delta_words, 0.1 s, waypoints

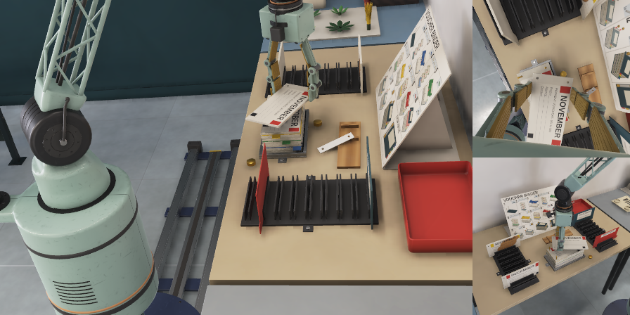R 54 811 1510, 1 100 0, 81 -1 -58, 104. Camera 942, -8 56 83, 99 13 0

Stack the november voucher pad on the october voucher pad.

R left 26 down 1 away 9 ccw 21 tipleft 1 close 12
